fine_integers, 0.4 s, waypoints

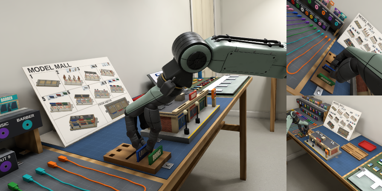R 658 175 38, 2 -1 -100, 94 -33 2, 1, tips 20 46 148, 31 66 150, 8 66 149, -13 49 71. Base. Camera 523 670 281, 24 -95 -21, -97 -23 -10
65810,17489,3814,25454,18048,199,128,1954,4572,14809,3127,6588,14957,795,6630,14937,-1341,4947,7075,0,0,0

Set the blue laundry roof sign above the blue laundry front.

65293,15313,9814,25454,18042,147,0,2057,5721,14429,2946,6055,14763,772,6200,14739,-1341,5047,6775,-48,0,-4
